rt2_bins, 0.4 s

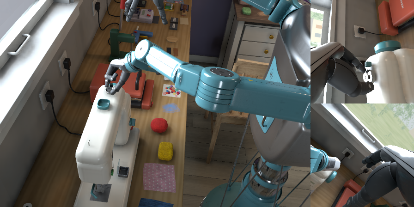R 561 -79 528, 0 0 -100, 100 0 0, 96, tips 15 -12 123, 21 106 124, 4 106 125. L 668 14 305, 39 32 -87, -63 77 0, 15, tips 14 -26 124, 15 -69 125, 7 -44 65. Camera 466 832 1015, 4 -73 -68, -99 -10 6

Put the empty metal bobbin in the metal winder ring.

0 128 128 128 128 128 128 0 128 128 128 128 128 128 128 128 128 127 129 132 128 128 128 202 128 129 128 128 127 128 127 128 132
